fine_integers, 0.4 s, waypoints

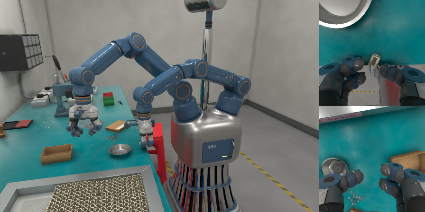R 269 -650 121, 11 -5 -99, -26 -97 2, 27, tips 0 -26 108, 15 24 110, -15 24 109. L 220 -404 19, 0 0 -100, -100 -3 0, 24, tips 0 24 108, 15 -22 109, -15 -22 109. Camera 1087 -560 486, -92 24 -32, 25 97 -1
26929,-64984,12102,30733,-4042,1834,2661,0,-2550,10773,1549,2360,10953,-1542,2381,10948,21983,-40445,1893,-22565,21815,10,2372,0,2416,10781,1529,-2234,10943,-1530,-2198,10909

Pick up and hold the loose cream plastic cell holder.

26930,-64986,12099,30734,-4042,1833,2662,0,-2581,10835,1547,2373,10977,-1538,2393,10943,22000,-40441,1199,-22522,21872,3,2385,0,2424,10834,1529,-2228,10950,-1530,-2227,10925
